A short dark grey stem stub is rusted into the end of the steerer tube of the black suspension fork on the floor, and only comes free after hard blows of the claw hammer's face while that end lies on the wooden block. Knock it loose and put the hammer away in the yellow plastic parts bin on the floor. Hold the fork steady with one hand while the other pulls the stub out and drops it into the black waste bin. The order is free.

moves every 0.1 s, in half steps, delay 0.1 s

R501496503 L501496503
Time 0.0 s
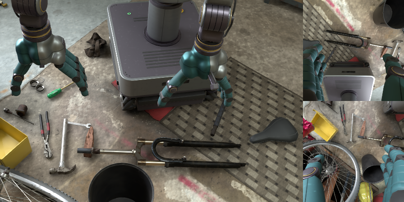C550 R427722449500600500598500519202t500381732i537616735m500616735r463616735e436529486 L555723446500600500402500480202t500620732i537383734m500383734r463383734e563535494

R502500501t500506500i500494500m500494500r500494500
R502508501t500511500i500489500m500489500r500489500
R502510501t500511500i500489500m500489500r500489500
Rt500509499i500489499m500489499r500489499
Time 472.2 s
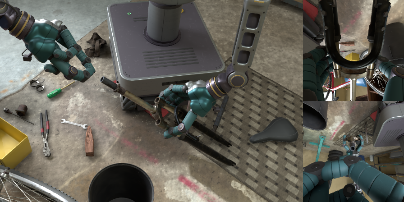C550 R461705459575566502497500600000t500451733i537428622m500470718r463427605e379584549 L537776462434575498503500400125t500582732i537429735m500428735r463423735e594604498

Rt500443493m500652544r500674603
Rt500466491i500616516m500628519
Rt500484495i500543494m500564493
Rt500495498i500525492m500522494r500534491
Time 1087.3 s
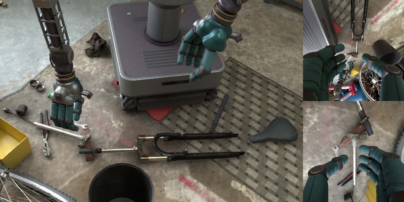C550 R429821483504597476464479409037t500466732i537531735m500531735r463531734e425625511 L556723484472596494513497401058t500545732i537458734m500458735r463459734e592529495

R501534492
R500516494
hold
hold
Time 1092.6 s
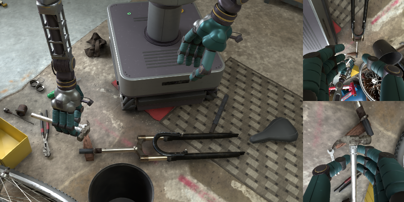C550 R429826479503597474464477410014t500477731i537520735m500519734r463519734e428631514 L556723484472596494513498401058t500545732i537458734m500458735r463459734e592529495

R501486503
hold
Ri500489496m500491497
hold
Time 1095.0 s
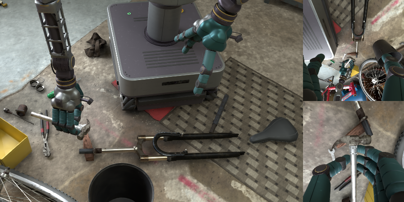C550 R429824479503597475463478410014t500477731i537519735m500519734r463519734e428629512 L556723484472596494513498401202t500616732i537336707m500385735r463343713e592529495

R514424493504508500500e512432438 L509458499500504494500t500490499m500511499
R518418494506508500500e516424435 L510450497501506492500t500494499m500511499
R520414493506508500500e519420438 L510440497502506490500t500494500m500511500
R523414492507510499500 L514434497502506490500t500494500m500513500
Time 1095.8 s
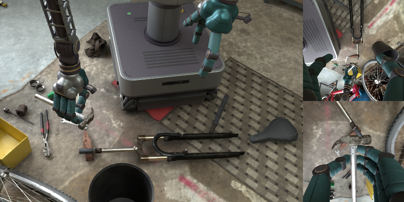C550 R437795477500598481450484415014t500477731i537519735m500519734r463519734e435600490 L561702483484599497505498400152t500596732i537336707m500415734r463340711e596509503

R539426488512524498500 L513430501502506490500t500492500m500513500
R544430488512526496500 L513430499502506490500t500491499m500513500
R549430486512528496500 L512434496502506490500t500491500m500513501
R548432487512530496500 L512438498502506490500t500490500m500512500
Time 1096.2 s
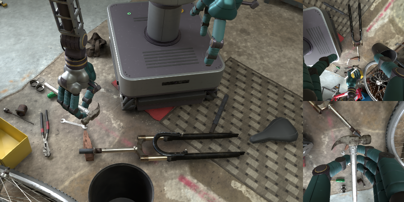C550 R445782475498599488435490424014t500477731i537519734m500520734r463520735e443586482 L564688482491600498500498400127t500587732i537336707m500431734r463340711e603498509

R551432486512532496500 L509444499502506490500t500490500m500512500
R550434488512532496500 L511450500503504493500t500489500m500512500
R547438487510528496500 L509456499503504493500t500489500m500512500
R541446489508524497500 L509464499502504494500t500490500m500512500
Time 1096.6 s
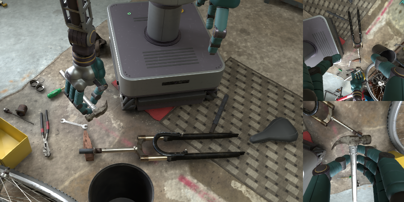C550 R455769473499600496420497440014t500477731i537519734m500520734r463520735e453573476 L566677482498600499496499400102t500576732i537336707m500445735r463340711e607491515

R525464493505532498500 L504474500500516496500t500489500m500512500
R512482498503544499500 L502488501501532498500t500488500m500512500
R500492500501554498500 L499498502500544500500t500488500m500511500
R500494500498560499500 L502500501500546500500t500488500m500505500
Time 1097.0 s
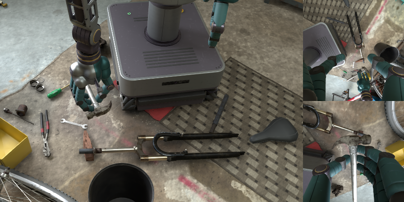C550 R459764471500600500407500463014t500477731i537519734m500520734r463520735e458566474 L567673481500600500480500402075t500563732i537336707m500460735r463340711e609489517

R500492500498564499500 L501498503500546500500t500488500m500504500
R501492503498566499500 L501496503500544500500t500488500
R499492502498566499500 L501496503499544502500t500488500
R500494500498566499500 L501498503499544502500t500488500e520514498
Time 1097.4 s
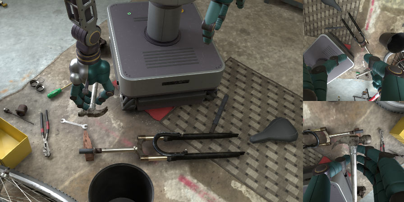C550 R459764471500600500400500509014t500477731i537519734m500520734r463520735e455566475 L567673481501600500449500414057t500550732i537336707m500465735r463340711e614491517

R500494500500566500500 L503498503500544500500t500499499m500503499
R500492500500566500500 L501498503502544501500t500495498i500503503m500510497r500499499
R502490501498566499500 L499496502502544501500t500496500i500500499m500499500r500495496
R499492502497566501500t500517493r500491496 L502498501499544502500t500496501i500500499m500497501
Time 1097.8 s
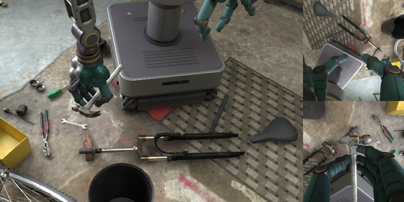C550 R459764471500600500416500554014t500477731i537519734m500520734r463520735e453566476 L567673481501600500424500435044t500543731i537337708m500470733r463341711e618493517

R499494502499564502500 L501496503499544502500t500497501i500498498
R500492500500562500500e500506500 L503498503499544502500t500499500i500499499m500502500r500498498
R503492499498560499500e495506502 L502498501500544500500t500498500i500499500m500499500
R500492500498558499500e484506507 L501498503500544500500
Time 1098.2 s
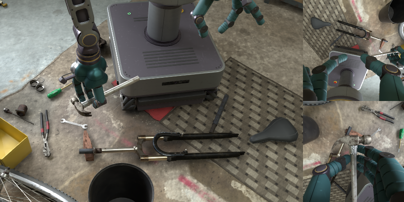C550 R459764471500600500450500586014t500477731i537519734m500519734r463519734e449567477 L567673481500600500407500464044t500539732i537336706m500467734r463336707e622495517

R502492501500552500500e475508509 L499496502500544500500
R499492502499544502500e477508508 L501498503500544500500
R501494503499530502500e484508507 L503500503502544501500e518520499
R502490501498518499500 L502494501500542500500
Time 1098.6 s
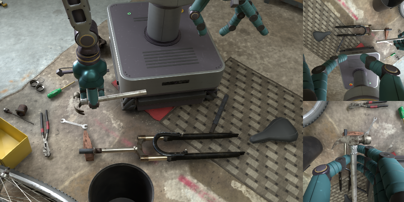C550 R459765472500600500483500599014t500477731i537519734m500519734r463519734e444567479 L567674482500600500400500496045t500538732i537336707m500465734r463336707e625498517

R498490499498510499500 L500494500500528500500
L500502504500512500500
hold
hold
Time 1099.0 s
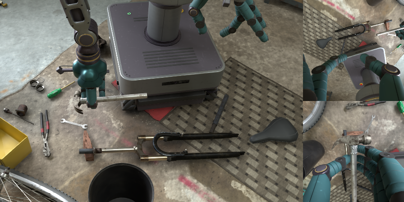C550 R459765471500600499490501599014t500477731i537519734m500519734r463519734e440568481 L567673481500600500401500514045t500538732i537336707m500465734r463336707e627498517

R501492503502500501500
hold
hold
hold
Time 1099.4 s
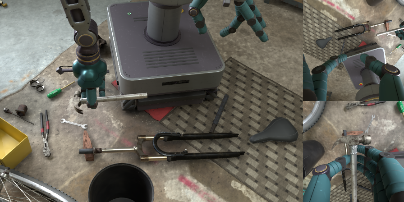C550 R459764471500600500490500599014t500477731i537519734m500519734r463519734e442567480 L567673481500600500401500513045t500538732i537336707m500465734r463336707e627498517

R502494501499500502500
R502492501 L501496503
R510484502500500494500 L497492501
R520470504501500483500 L490484503
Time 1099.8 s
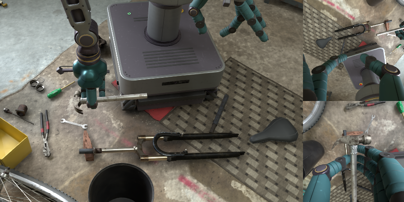C550 R459764471500600500490500599014t500477731i537519734m500519734r463519734e442568480 L567673481500600500401500513045t500538732i537336707m500465734r463336707e627498517

R528460505502502473500 L482476501
R532456507505500467500 L478470502
R535454504504500465500 L475468498
R535454504503500467500 L471464497
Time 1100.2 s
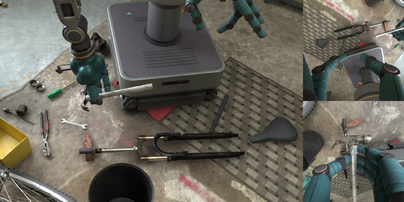C550 R466758472520598502490500600014t500477731i537519734m500519734r463519734e441562480 L563669481500600499401500513045t500538732i537336707m500465734r463336707e625496518

R535454504503500467500 L467460497
R539456505505500467500 L466458499
R539458505505500467500 L466458499
R539460505503500467500 L463458500
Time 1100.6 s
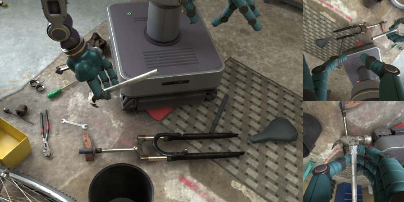C550 R474750472542591504491500600014t500477731i537519734m500519734r463519734e440560481 L556661480500600499401500513045t500538732i537336707m500465734r463336707e623493519

R539460505504500465500 L463458500
R539462505504500465500 L461462499
R542462504504500465500 L462466497
R542464504503500467500 L460472497
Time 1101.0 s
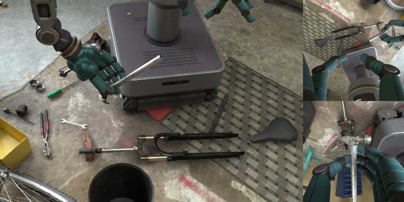C550 R483742473563578507490500600014t500477731i537519734m500519734r463519734e436564483 L548654480501600499401501513045t500538732i537336707m500465734r463336707e619489520

R543466505501500466500 L458478498
R545468506502500464500 L455484499
R545470507502502464500 L453488498
R546470508504502465500 L456492497
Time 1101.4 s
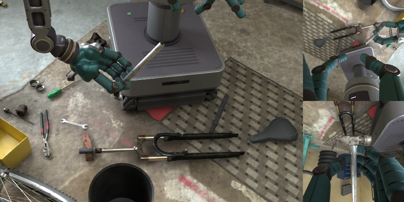C550 R493736474580560509489500599014t500477731i537519734m500519734r463519734e431572486 L539650479500600500401501513045t500538732i537336707m500465734r463336707e615489519

R547470506503502467500 L457496500
R549472507503502467500 L460498499
R551474508502502464500 L462500497
R551474508502502464500 L466500499
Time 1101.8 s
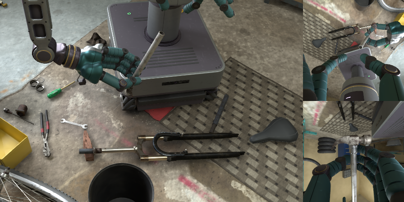C550 R503730475591539510490499599014t500477731i537519734m500519734r463519734e429585489 L530650478501600500401501513045t500538732i537336707m500465734r463336707e609491516

R549476507502502464500 L472500499
R551474508503502467500 L474498500499500502500
R548478509502502468500 L478500502
R545478507501502472500 L480500501
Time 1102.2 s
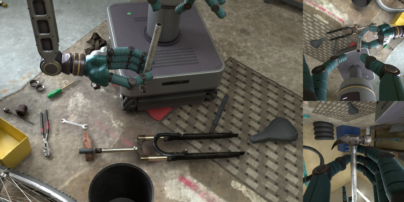C550 R513725477598516511489500599014t500477731i537519734m500519734r463519734e430601494 L524650478500600500401500513045t500538732i537336707m500465734r463336707e604492514

R534482507501502477500 L487498501
R524484504502502484500 L489496500
R514490502502502490500 L493496501
hold
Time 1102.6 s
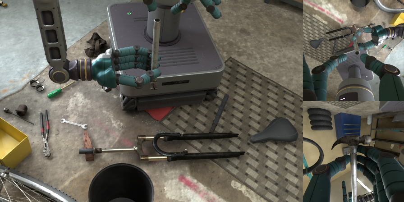C550 R519722477599501511489500599014t500477731i537519734m500519734r463519734e433612497 L521650477500600500401500513045t500538732i537336707m500465734r463336707e602493512

hold
hold
R501494503
Lt500499500m500501500
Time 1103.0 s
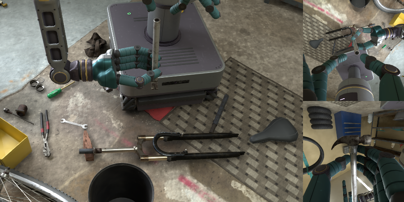C550 R519722477599500510490500599014t500477731i537519734m500519734r463519734e433614498 L521650477500600500401500513045t500538732i537336707m500465734r463336707e601493512

R502494501500502504500 L500500504t500498499i500501501m500503499r500502501
R502492501501502509500 L500504506t500499500i500500499m500501500r500500499
R501492503501500509500 L501512509t500498500i500501500m500503500r500501500
R499494502 L501518509t500496499i500504503m500506499r500505505
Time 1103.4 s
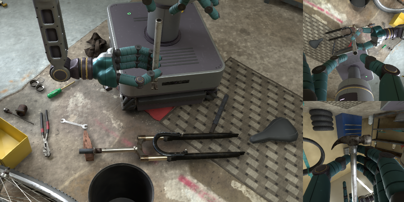C550 R520722477600503509491499600014t500477731i537519734m500519734r463519734e432611497 L521651478500600500401500513042t500537731i537338709m500467734r463337707e601494512

L500526506t500500501i500493494m500499500r500499500
L498532506t500501500i500493494r500498499
L500540504i500490491m500496501
L503544503t500501500i500496496
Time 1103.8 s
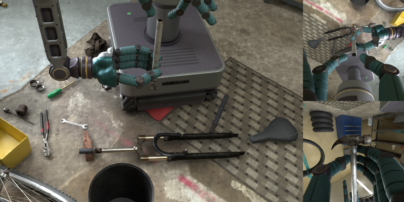C550 R519722477599505509491499600014t500477731i537519734m500519734r463519734e432609496 L520658479500600500401500513041t500536732i537338709m500467734r463336707e599497510

L504548502
L499544502i500497497
L501538503
L501528503
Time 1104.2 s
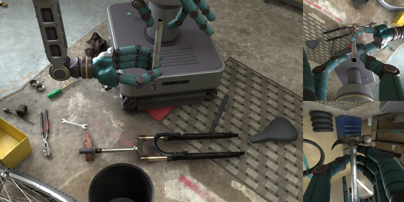C550 R519722477599505510490499600014t500477731i537519734m500519734r463519734e432609496 L520668479500600501401500513042t500536732i537339710m500466735r463336707e597503506

L501518503
L501510503
hold
hold
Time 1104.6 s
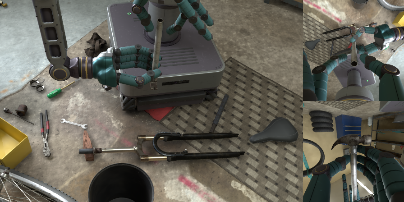C550 R519722477599505510490499600014t500477731i537519734m500519734r463519734e432609496 L520672479500600500401500513042t500536732i537339709m500466735r463336707e595505504

hold
hold
hold
R501494503
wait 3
Lt500496500i500497497m500505500
hold
Lt500495500m500505500
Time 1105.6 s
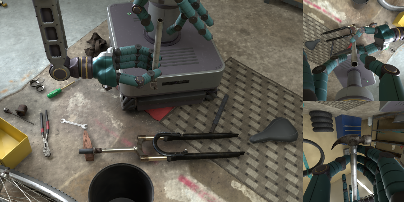C550 R519722477599505510490499600014t500477731i537519734m500519734r463519734e432609496 L520672479500600500401500513041t500536732i537339709m500467735r463336707e595505504

Lt500496500m500505500
Lt500496500m500505500
Lt500496500m500505500
Lt500496500m500505500
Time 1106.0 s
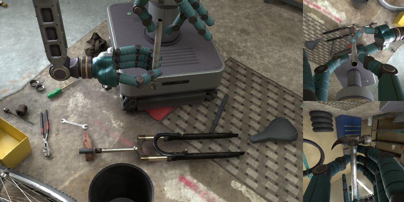C550 R519722477599505510490499600014t500477731i537519734m500519734r463519734e432609496 L520672479500600500401500513029t500531732i537340710m500473735r463336707e595505504

Lt500496500m500505500
Lt500496500m500505500
Lt500496500m500505500
Lt500499500m500503499
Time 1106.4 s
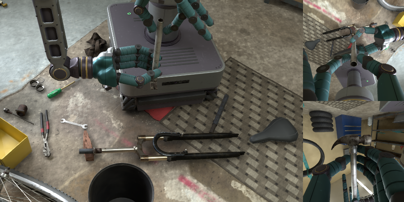C550 R519722477599505510490499600014t500477731i537519734m500519734r463519734e432609496 L520672479500600500401500513020t500527732i537340710m500479735r463336707e595505504

Lt500492497i500500499m500513494r500504503
Lt500485494i500504504m500524489r500508507
Lt500481492i500509507m500528487r500510508
Li500509507r500510508
Li500510507r500510508
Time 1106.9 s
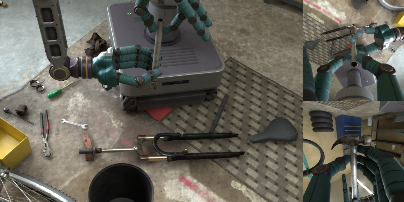C550 R519722477599505510490499600014t500477731i537519734m500519734r463519734e432609496 L520672479500600500401500513016t500525731i537345715m500481734r463342712e595505504

Li500511507r500510507
Lr500511507
Li500508505r500511507
Lt500485494i500507504m500523490r500508505
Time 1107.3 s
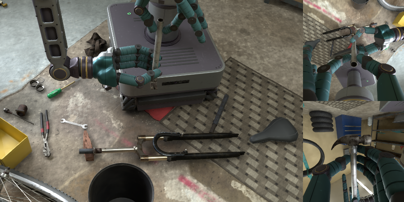C550 R519722477599505510490499600014t500477731i537519734m500519734r463519734e432609496 L520672479500600500401500513015t500525731i537359724m500481734r463355722e595505504

Lt500494498i500501501m500510497r500500501
Lt500501500i500496497m500499500r500494496
Lt500501500
Lt500502500m500498500
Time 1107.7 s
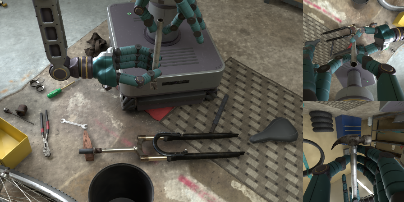C550 R519722477599505510490499600014t500477731i537519734m500519734r463519734e432609496 L520672479500600500401500513017t500526731i537362726m500480734r463359724e595505504

Lt500502500
Lt500503500m500498500
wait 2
Lt500500499i500493495m500497500r500494496
Lt500499500i500485490m500497500r500487491
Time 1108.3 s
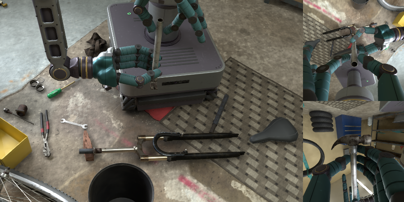C550 R519722477599505510490499600014t500477731i537519734m500519734r463519734e432609496 L520672479500600500401500513024t500530732i537358723m500477734r463355721e595505504

L500496504i500483488m500497500r500485489
L501496507t500500501i500484487m500501500r500486489
L501498507t500496500m500505500
L502498505t500496500m500505500
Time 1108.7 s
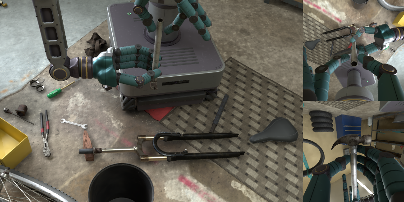C550 R519722477599505510490499600014t500477731i537519734m500519734r463519734e432609496 L520672479500600500401500513026t500529732i537341712m500474734r463340711e595505505

Lt500495500m500505500
Rm500490496r500492497 Lt500501500m500505500
Lt500496498i500502502m500508497r500498498
Lt500488495i500507506m500518492r500503502
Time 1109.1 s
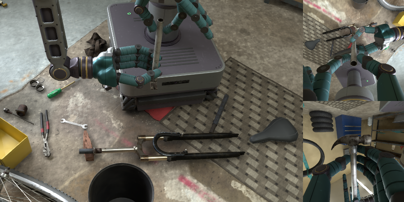C550 R519722477599505510490499600013t500477731i537519734m500519734r463519734e432609496 L521672480500600500401500513019t500527732i537336706m500479735r463339710e595505505

Lt500480492i500510508m500526487r500508507
Li500510508r500511508
Lt500481493i500510508m500526489r500509506
Li500510507r500508505
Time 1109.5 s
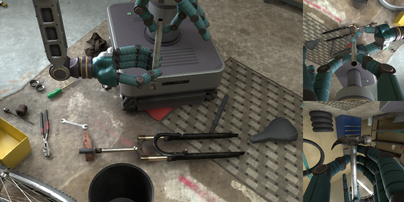C550 R519722477599505510490499600013t500477731i537519734m500519734r463519734e432609496 L521672480500600500401500513016t500525731i537346715m500481734r463350719e595505504

Li500511507r500511507
Li500511507m500526488r500511507
Li500511506r500511506
R502496501t500511496i500494498m500494498r500495499 Li500511506r500508504
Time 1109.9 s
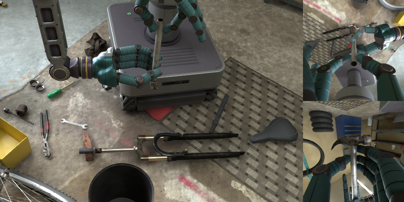C550 R519722477599505510490499600013t500477731i537519734m500519734r463519734e432609496 L521672480500600500401500513016t500525731i537359723m500481734r463362726e595505504

Rt500502500i500499500m500499500r500499500 Li500511506r500507503
Rt500499500i500501500m500501500r500501500 Li500509505r500507503
R501496503t500499500i500502500m500501500r500501500 Li500508504r500507503
Rt500498499m500502499r500502499
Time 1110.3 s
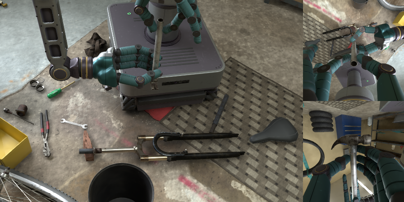C550 R519722477599505510490499600017t500476732i537520734m500520734r463521735e432609496 L521673480500600500401500513016t500525731i537371730m500481734r463372730e595505504

Rt500498500i500503500m500503500r500503500
Rt500492500i500508500m500508500r500508500
Rt500489500i500512500m500512500r500512500
Rm500510500
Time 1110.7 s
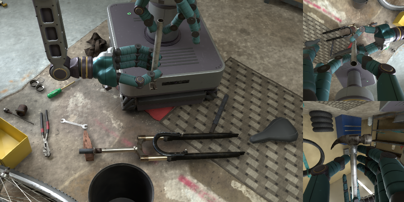C550 R519722477599505510490499600026t500471732i537525734m500525734r463526735e432609496 L521673480500600500401500513016t500525731i537375732m500481734r463375732e595505504

Rt500494500
Ri500503500
hold
hold
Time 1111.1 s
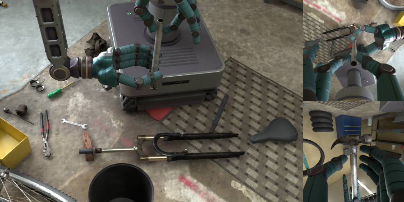C550 R519722477599505510490499600041t500464732i537533734m500533734r463534734e432609496 L521673480500600500401500513016t500525731i537375732m500481734r463375732e595505504

hold
L501492503500508500500
L501492503500516500500
L502492501500524500500
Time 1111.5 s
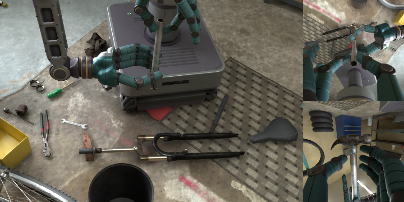C550 R519722477599505510490499600041t500464732i537534734m500533734r463534734e432609496 L520673480500600500401500517016t500525731i537375732m500481734r463375732e595505504

L502494501500530500500
L502494501500536500500
L501494503500538500500
L501494503500538500500
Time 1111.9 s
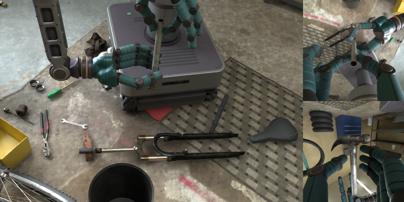C550 R519722477599505510490499600041t500464732i537534734m500533734r463534734e432609496 L521673479500600500408500539016t500525731i537375732m500481734r463375732e597507504

L501494503500538500500
L499494502502538501500
L499492502502538501500
L502494501500538500500
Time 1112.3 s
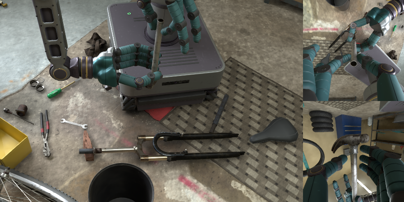C550 R519722477599505510490499600041t500464732i537534734m500533734r463534734e432609496 L520673479500600500422500563016t500525731i537375732m500481734r463375732e599509503

L502492501499538502500
L501494503500538500500
L501494503500536500500
L499494502500536500500
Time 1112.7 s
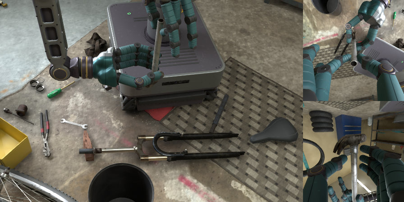C550 R519722477599505510490499600041t500464732i537534734m500533734r463534734e432609496 L520673479500600500443500582016t500525731i537375732m500481734r463375732e602512502

L499492502500538500500
L499492502500538500500
L501494503500538500500
L502494501500534500500
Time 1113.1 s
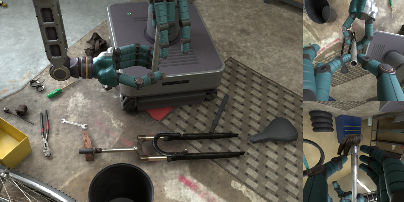C550 R519722477599505510490499600041t500464732i537534734m500533734r463534734e432609496 L520673479500600500467500594016t500525731i537375732m500481734r463375732e603513501

L502494501500530500500
L499492502500524500500
L501492503500518500500
L501492503500510500500
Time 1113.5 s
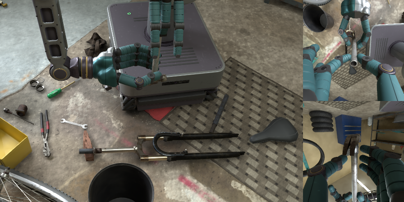C550 R519722477599505510490499600041t500464732i537534734m500533734r463534734e432609496 L520673479500600500488500599016t500525731i537375732m500481734r463375732e605515501

hold
hold
hold
hold
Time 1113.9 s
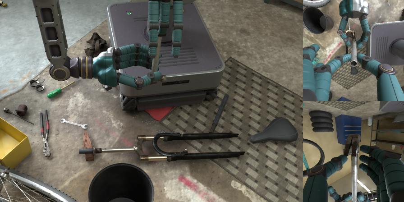C550 R519722477599505510490499600041t500464732i537534734m500533734r463534734e432609496 L520673479500600500490500600016t500525731i537375732m500481734r463375732e605515501

hold
L502490501
hold
hold
